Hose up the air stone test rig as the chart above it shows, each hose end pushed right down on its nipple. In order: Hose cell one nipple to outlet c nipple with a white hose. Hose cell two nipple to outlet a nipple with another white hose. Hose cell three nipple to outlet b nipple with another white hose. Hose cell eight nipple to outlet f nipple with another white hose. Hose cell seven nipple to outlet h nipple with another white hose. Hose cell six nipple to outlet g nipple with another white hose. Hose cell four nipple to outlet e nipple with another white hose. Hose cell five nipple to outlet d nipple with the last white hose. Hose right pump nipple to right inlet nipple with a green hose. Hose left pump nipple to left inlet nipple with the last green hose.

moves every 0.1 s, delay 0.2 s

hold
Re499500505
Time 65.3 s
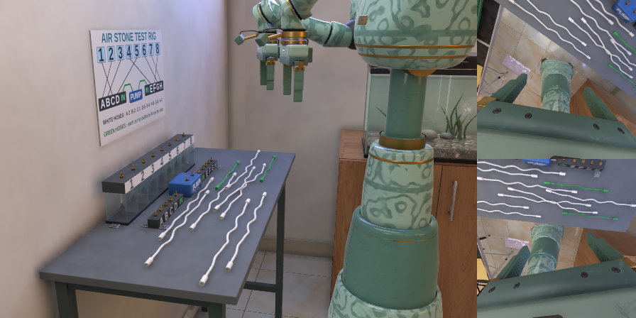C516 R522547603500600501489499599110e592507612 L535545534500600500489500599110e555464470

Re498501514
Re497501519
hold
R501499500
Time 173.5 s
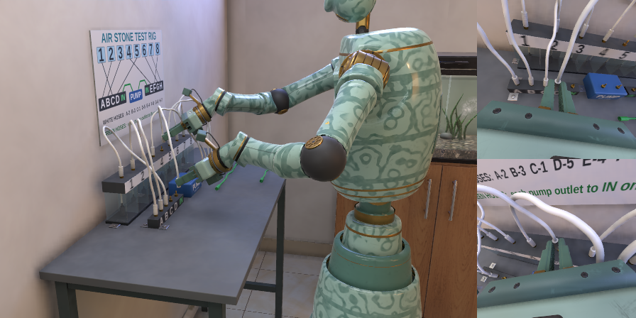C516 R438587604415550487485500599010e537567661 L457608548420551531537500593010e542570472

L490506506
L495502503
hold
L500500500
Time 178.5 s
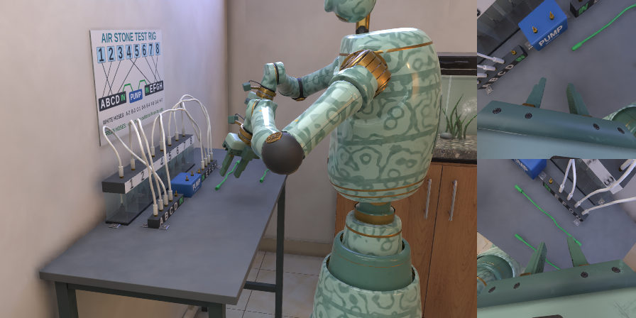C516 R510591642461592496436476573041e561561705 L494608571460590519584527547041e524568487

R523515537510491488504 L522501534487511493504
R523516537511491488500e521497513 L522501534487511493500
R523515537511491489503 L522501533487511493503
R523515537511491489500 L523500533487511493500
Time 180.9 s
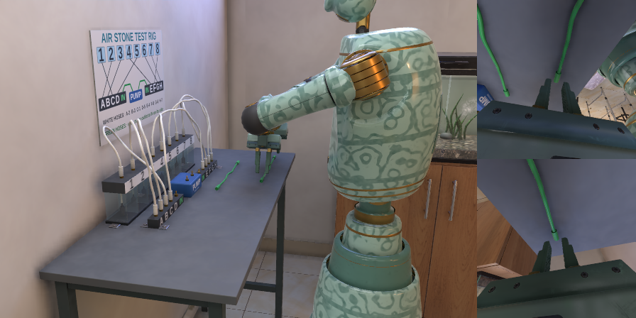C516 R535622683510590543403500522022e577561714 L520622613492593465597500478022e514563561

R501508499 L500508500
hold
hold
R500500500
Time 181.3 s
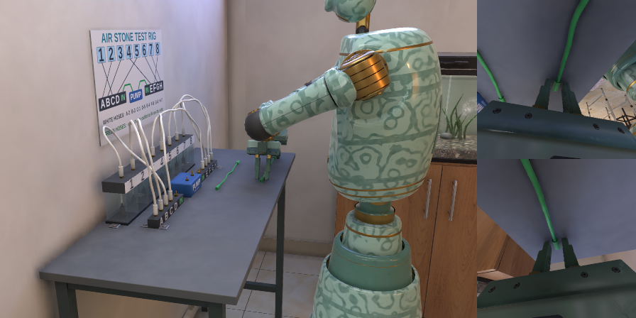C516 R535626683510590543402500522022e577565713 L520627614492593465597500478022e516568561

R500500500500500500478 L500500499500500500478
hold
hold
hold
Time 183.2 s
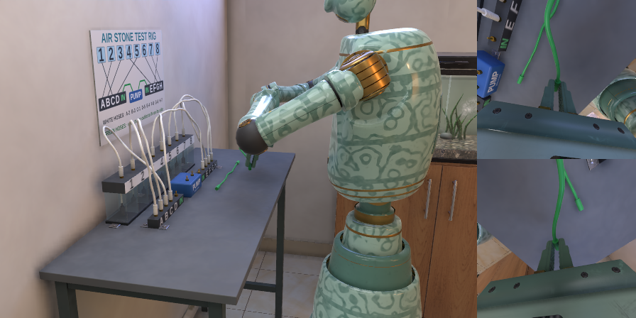C516 R521613664482598512418479553010e577565713 L509613607478597507597521512010e510570532

R476495471488509513500 L479493484516491507500
R476495471489509513500 L479493484516490507500
R476494471489510513500 L479492484516490506500
R476494472489510513500 L480491484516491506500
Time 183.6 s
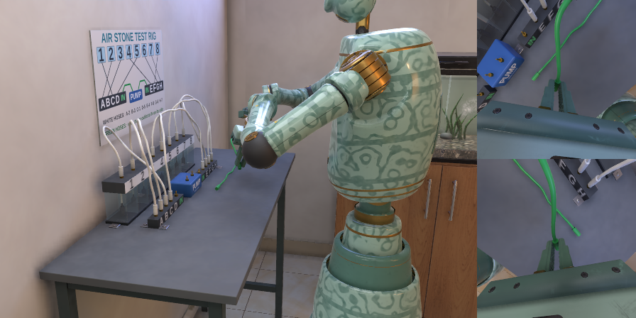C516 R509611651463593498433475570010e574573706 L499610599465590527591526533010e516576512

R476494473489510514500 L480492484516491507500
R476494472489510514500 L479492483516490507500
R476494472489510513500 L479491483516490506500
R476493473489510513500 L479491483516491506500
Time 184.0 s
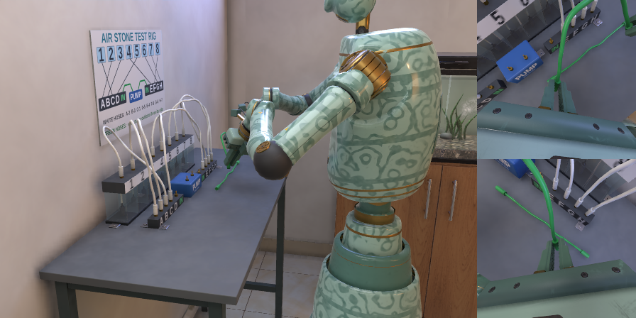C516 R500609640448585491447476581010e572578701 L491607593454580539584524549010e521577501

R476494474489510514500 L480492484516491507500
R476495475489509514500 L481493488516490507500
R476498477489509513500 L481495493516490506500
R476501481489510513500 L481499503516490506500
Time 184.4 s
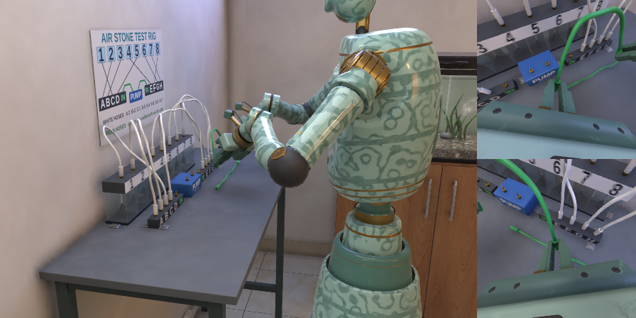C516 R490606629431572487464482591010e570586691 L482603586441565548574518565010e529577489

R475504485489510513500 L481504512516491507500
R472508489490509512500 L480507518515491506500
R470510491492508511500 L478509520513492505500
R472509494494505508500 L478509519508495504500
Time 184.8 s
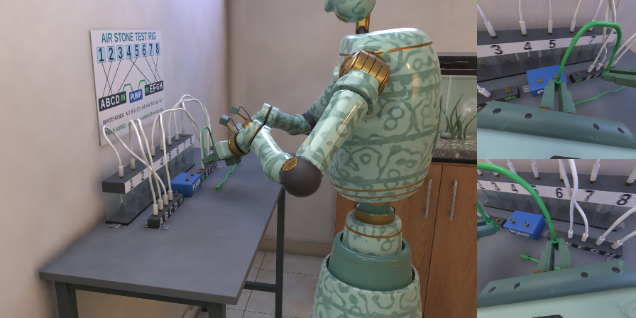C516 R479606620418556487479493598010e570593681 L474603587429547552562508578010e536583490

R477508497497503505500 L481507515505497502500
R485505499 L488504510
R493503499 L494503505
hold
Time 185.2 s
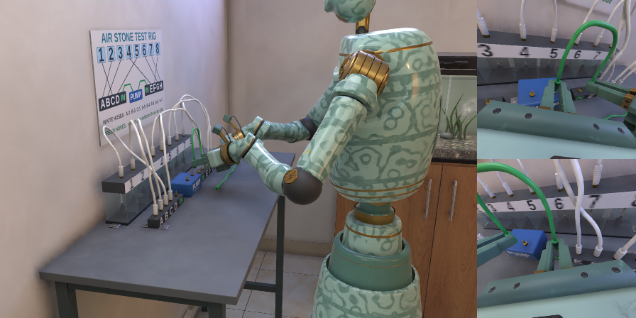C516 R467610617411545489488500599010e568595673 L464606594422536552555500583010e538591500

hold
hold
R500503500 L500502501
R501506500e500499502 L500504501
R501507500 L501505501
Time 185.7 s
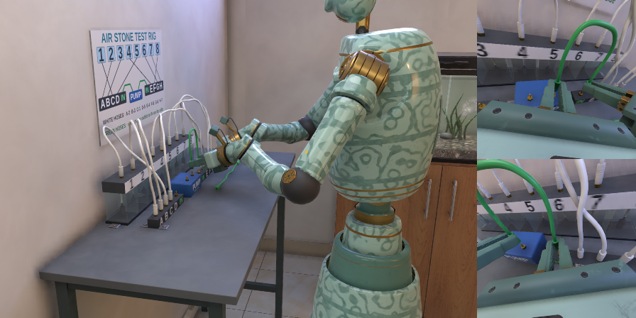C516 R466611617411544490488500599010e567595672 L463607595422536551555500584010e537591502

R500506501 L501505501
R501508500 L501508500
R501510500 L501511500
R500514500 L500515500
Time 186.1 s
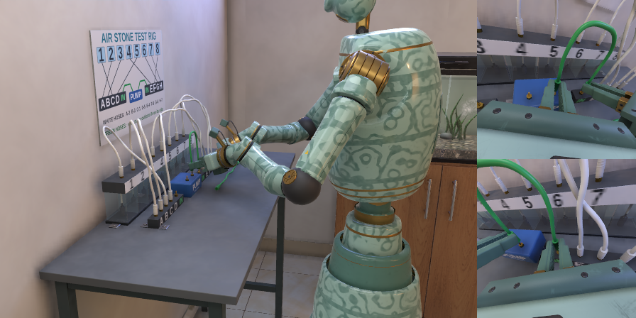C516 R465614617411544490488500599010e567595672 L463609596422535551555500584010e538592502

R500515500 L500516501
R500515500 L500515501499500498500
R500510500
hold
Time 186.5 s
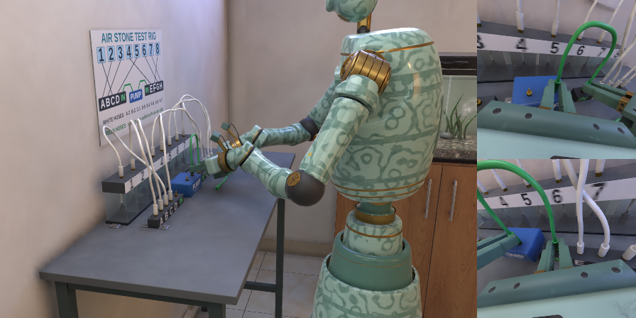C516 R466616617410542490488500599010e568596672 L463612595421533552555500584010e540594503

hold
R500506500 L499506501
R500502500500500497512 L500502501498500497512e493495498
R500501500500500497500 Le494495498
L499498500
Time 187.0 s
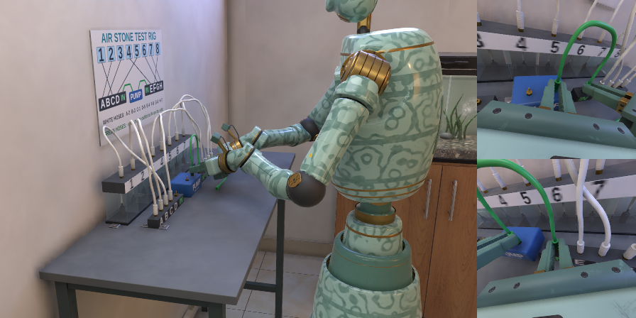C516 R466616617410542490488500599010e568596672 L463612595421534551555500584011e539594503

hold
R501499500
R504498501 L504498498
R510496501 L509496495500501500500
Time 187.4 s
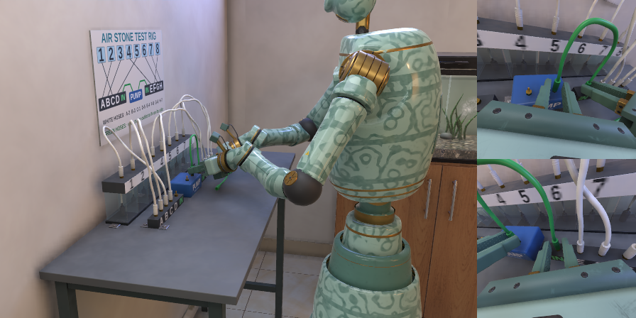C516 R466617617411544490488500599022e568596672 L463612595421535551555500584022e538593503

R520493502502498498500 L516493489497502499500
R528491502504496495500e509498517 L522491485494503497500
R532488502507493492500 L527489483490506496500
R533487502509491490500 L528487483486508495500
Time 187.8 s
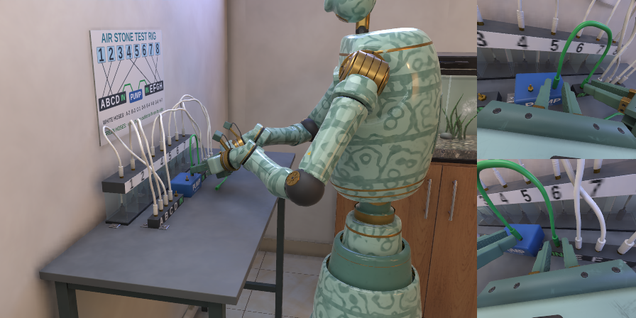C516 R470615617412545489487499599022e570596674 L467611593422537551556501583022e539592499

R533486503510491489500 L528487483484509494500
R531486504510491488504 L526487484483509493505
R526488508510490488500 L522490489483509493500
R520491512510489488504 L516494494483509493504
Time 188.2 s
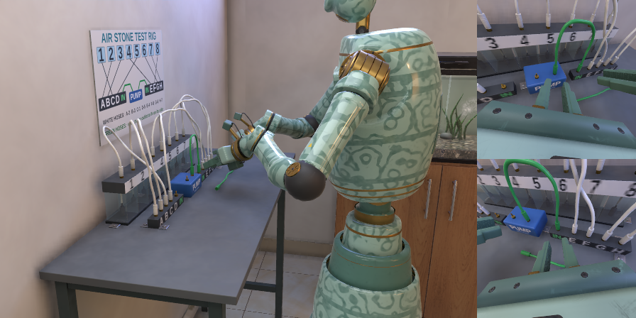C516 R484610619420558486476490596022e572594681 L478606586431551551564511576022e537583489

R513496517511490488500 L510498500484509493500
R509499521511490488503e489480518 L505501504483509493504
R507500523510490488500 L502502506483509493500
R507500524510490488504 L502502506483509494503
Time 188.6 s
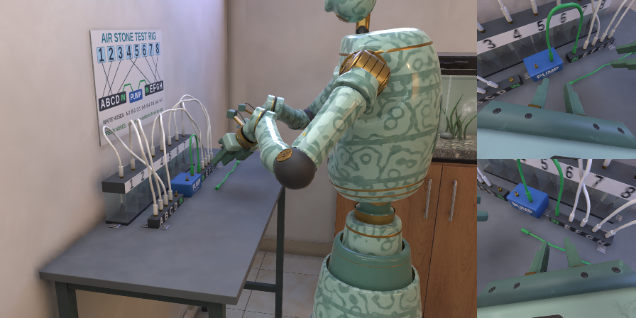C516 R493606624433572485460481590030e570588688 L485603583443569545575521563030e530576488

R507500524511490488500 L502502506484509494500
R507499524511491487503 L502503506484509493504
R506499524510491487500 L502502505484509493500
R506499524510490488504 L502502505483509494503
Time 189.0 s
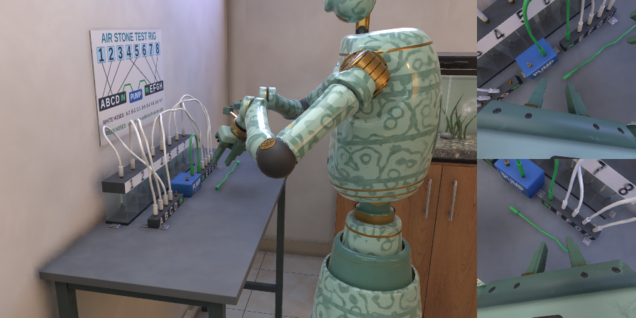C516 R495606634448585488444476579037e566580695 L486604585455583533585527546037e521573497

R507499524510490488500 L502501505484509494500
R507499524510491488503 L502501505484509493504
R507499524510491488500 L502501505484509493500
R507499524510490489504 L502501505483509494503
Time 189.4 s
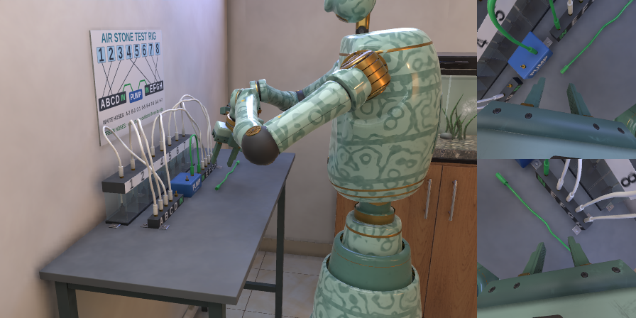C516 R498606644465594496429476566044e563572699 L487605588467593518592527528044e513568507

R507498525510490489500 L502501505484509494500
R507498525511490488503 L502500504484508494503
R506498524511491488500 L501500504484508494500
R505499523510491488500 L500501504484509494500
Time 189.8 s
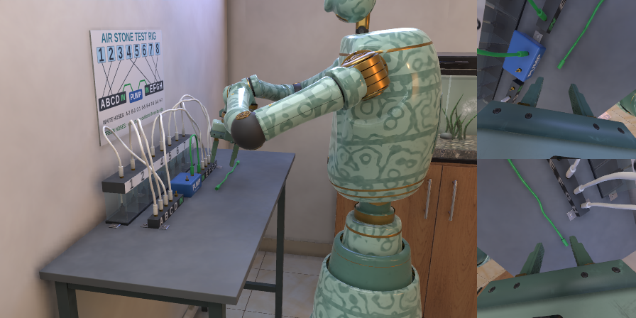C516 R501606654481598506417480552051e561566702 L487605590478598498597522509051e506561519

R503503520510491488500 L499504506484509494500
R499507514510490489500 L498507507484509494500
R494511506510490489500 L495511508484509494500
R491513500510491490500 L493514508486508495500
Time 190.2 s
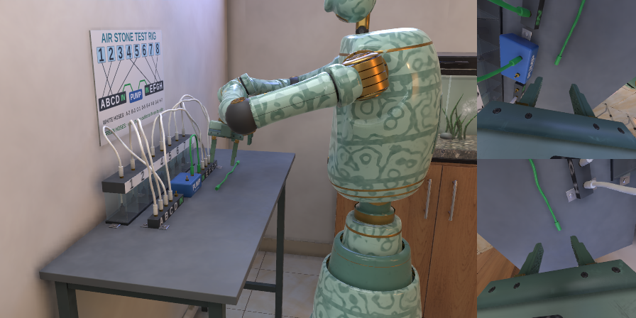C516 R503606664496598520408489537054e557560702 L487606592486596478599513492054e503555532

R492512498508494492500e485505480 L493512506490506496500
R495508498505496495500 L496508504493504498500
R498503498 L498503502
L500501501
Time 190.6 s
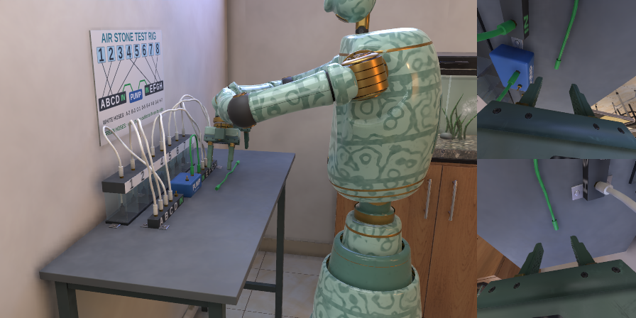C516 R499611665507594533403499525054e550560695 L484612595490591460598501479054e505555546

R500500500 L500500499500500500500
hold
hold
R501507500500500500469 L500507500500500500469
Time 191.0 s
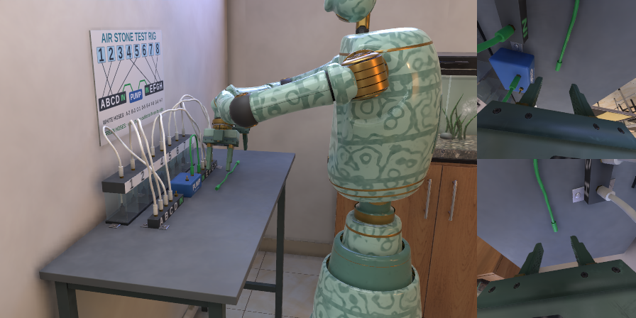C516 R499612665508593535403500523054e549561693 L484613595490590457597500477054e506555549

R501516500500500500468 L500515500500500500468
R500522500 L501521500
R500522500 L500522500
R501521499 L501522500
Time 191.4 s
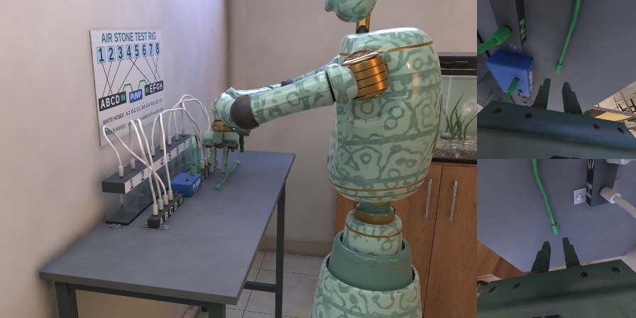C516 R499616665509593535403500523022e550563692 L483616595491590457597499477022e507557549

R501518499 L501519500
R500513500 L500513500
R500507500 L500507500
R501503499 L501503500
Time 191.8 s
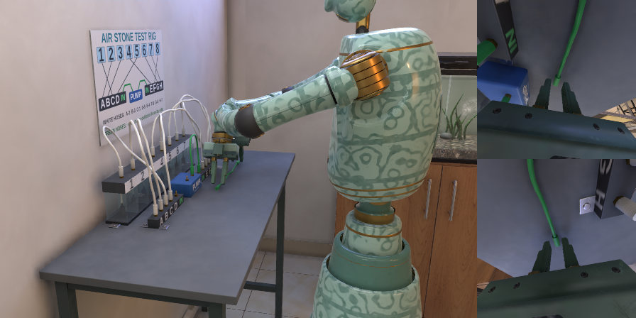C516 R499625665509593535403501523022e552570689 L484626595491590457597499478022e510564551

hold
hold
R500500500500500501478 L500500500500501501478
hold
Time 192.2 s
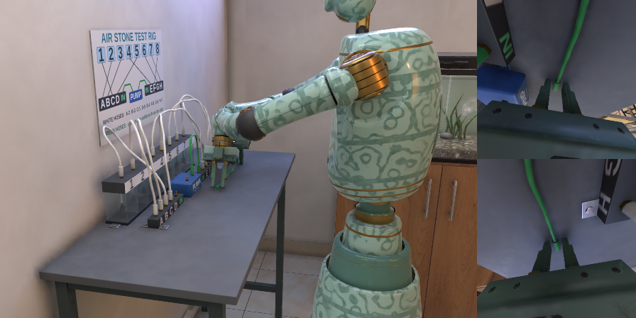C516 R499627665509593535403500523022e552570689 L484627595490590457597500477022e510565551

R500499500500500500500 L500500499500500500500
hold
hold
R501500500
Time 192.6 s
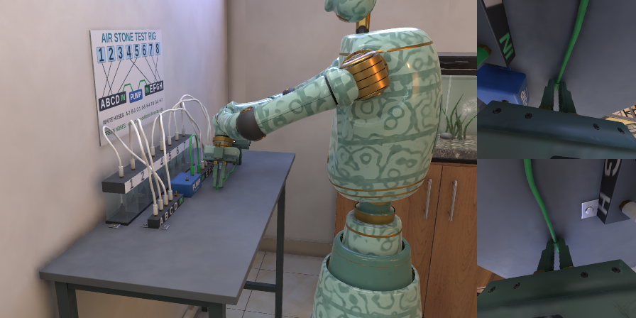C516 R499627665508593535403500523011e552570689 L483627595490590457597500477010e510565551

hold
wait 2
R500493499499502502500 L500494501503499501500e499501495
R499487498497503504500 L500487502506497502500e496498489
R498479494493505507500 L501479501509494504500e492493482
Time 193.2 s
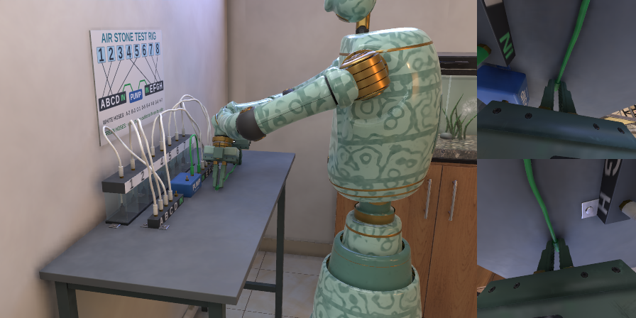C516 R499627665508594535403500523011e552570689 L483627595490590457597500477010e510565551

R497475489491508510500 L500475500512492505500e490491475
R495477481490509511500 L498479494515491505500
R493483474489510512500 L496485488516491505500
R491488468489510512500e502509496 L495491482516490505500
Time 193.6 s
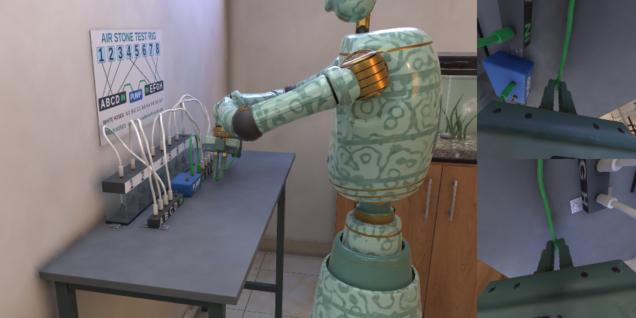C516 R498618662499597524406491532011e554568694 L483618596487595470599510487010e507563543

R491492465489509513500 L494494479515490506500
R491493463489509513500 L494496478515490506500
R490493463488510513500 L493496478516491506500
R490493463488510513500 L493496478516491506500
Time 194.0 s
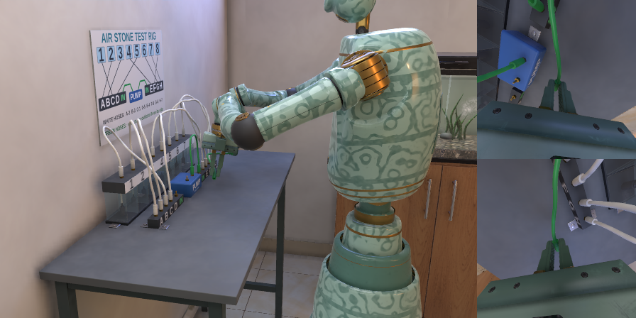C516 R493613646481598508415480549011e554571692 L481615587480598493598520507010e508565520

R491493463489509513500 L493495477516491506500
R491492464489509513500 L493495477516490506500
R490492464489510513500 L493495477516490506500
R490492464489510513500 L493495477516491506500
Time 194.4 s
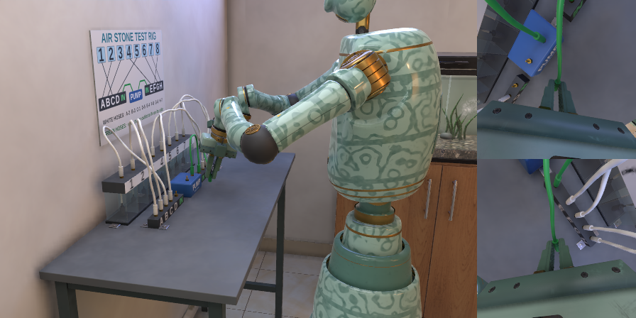C516 R490610632466594497426476563011e554575688 L478613578472596510594525523010e513568506

R490492465489509513500 L493495477516491506500
R491492465489509513500 L492494477516490506500
R491491465489510513500 L492494477516490506500
R491491465489510513500 L493494477516491507500
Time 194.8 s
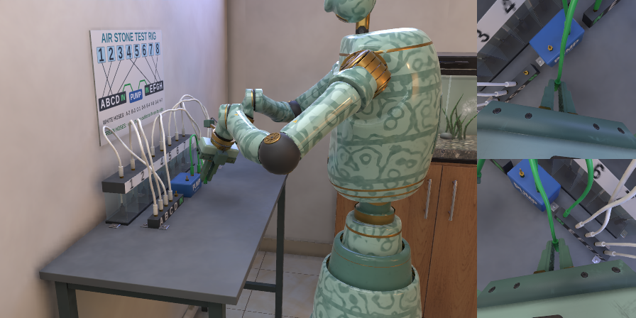C516 R485607615446584487443475578011e555582678 L474611567460587529586525545010e526568485

R491491465489509513500 L493493477516491507500
R491491466489509513500 L493493476516491506500
R491492466489510513500 L492494477516490506500
R489493468489510514500 L491495482516490506500
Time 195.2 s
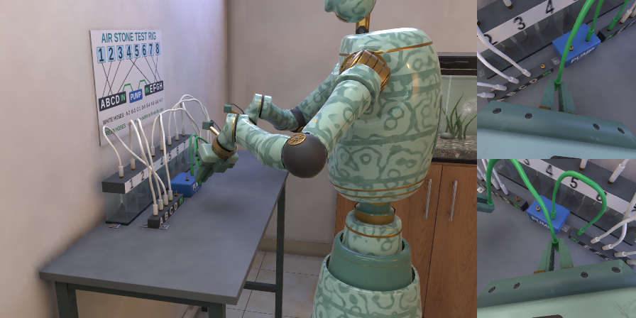C516 R481603602432572484457479588011e555587671 L472608559449576540578521559010e534566475

R486495472489510514500 L490497489516491506500
R483500479489509513500 L488501500516491507500
R479504484489509513500 L485504511516490507500
R474508489490509512500e497499484 L481507519514491506500
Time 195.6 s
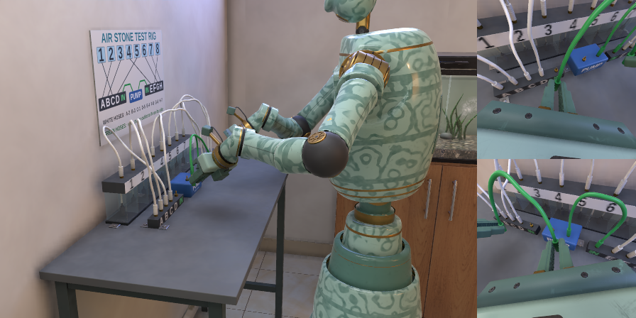C516 R476601589418555484474488596011e556591659 L467607552436561548567512574010e544563468

R470510492492508510500 L477509521512492505500
R471509495495505507500 L477509519509494503500
R476508498497503504500 L481507515505496502500
R485505500 L487503510
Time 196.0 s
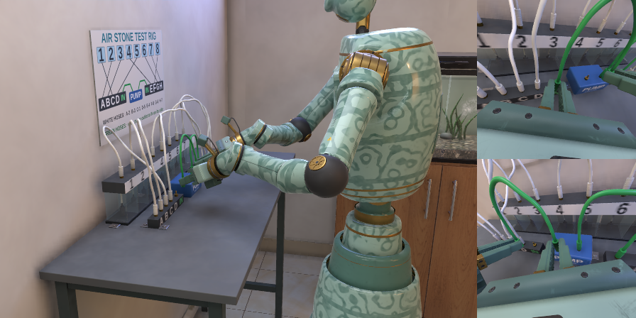C516 R465604584409539489487498599011e556591651 L459610559426546550557502582010e546577476

R493503500 L494502505
R497501501 L498501502500500500500
R499500501
R500500501
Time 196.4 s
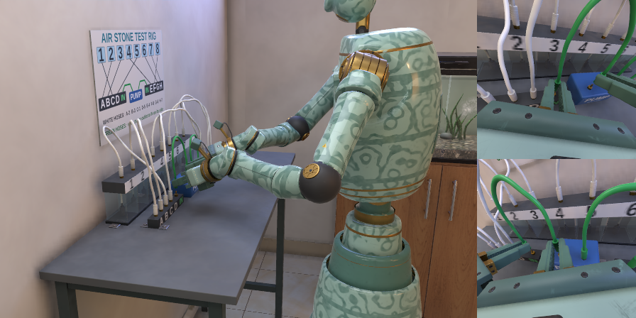C516 R459606583408537489488500599011e553589647 L454612563424543549555500584010e545583482

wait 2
R501503500 L501502500
R501505500 L501505500
R500506500 L501506500
R500506501 L501505500
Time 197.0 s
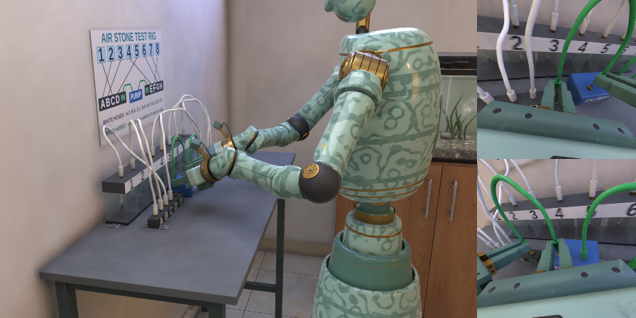C516 R459607584408537489488500599011e553589647 L454612563424543549555500584010e545583483

R501508500 L501507500
R501510500 L501510500
R501514501 L501513500
R501516501500500499500 L500515500
